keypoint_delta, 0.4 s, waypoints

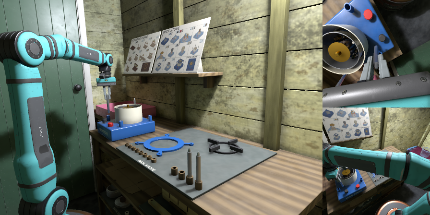R -337 161 1272, 0 100 -1, -96 0 -26, 13. Camera 391, -1 18 98, 100 4 0

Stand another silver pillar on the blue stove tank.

R485510538493500500502500503
